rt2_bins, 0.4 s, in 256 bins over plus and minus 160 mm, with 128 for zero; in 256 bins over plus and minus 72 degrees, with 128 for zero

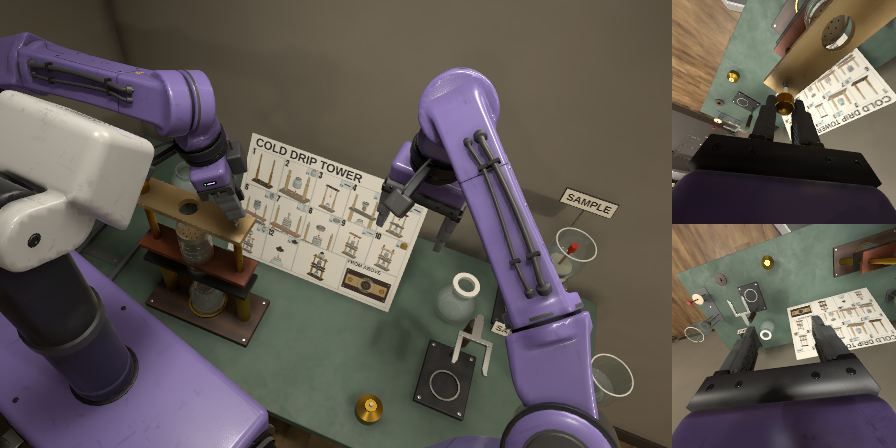R 431 -159 1203, 0 0 -100, -18 98 0, 74. L 352 104 1115, 18 -18 -97, 70 71 0, 25. Base. Camera 12 -266 1729, 54 29 -79, 59 -80 11

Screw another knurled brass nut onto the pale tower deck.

0 128 128 128 128 128 128 55 128 128 114 128 128 128 218 128 128 128
